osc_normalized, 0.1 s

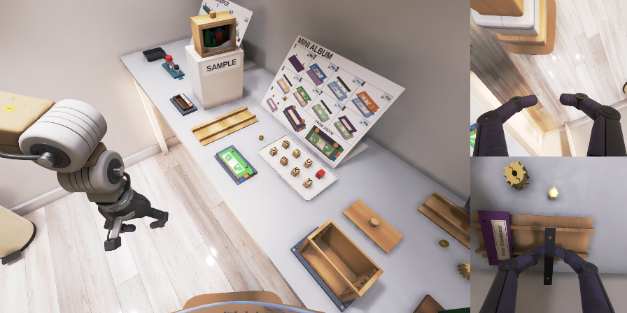R 295 -659 67, 0 0 -100, 85 53 0, 12, tips 0 -13 146, 0 15 147. L 298 200 97, 0 0 -100, -8 100 0, 32, tips 0 24 130, 0 -24 131. Base. Camera 92 -7 604, 63 -3 -77, -5 -100 0

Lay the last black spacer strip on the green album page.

[0.076, 0.118, 0.032, -0.003, -0.002, 0.099, 1.00, 0.000, 0.000, 0.000, 0.000, 0.000, 0.000, 0.000, 0.000, 0.000, 0.000, 0.000, 0.000, 0.49, 0.000, 0.000, 0.000, 0.000, 0.000, 0.000, 0.000, 0.000, 0.000]
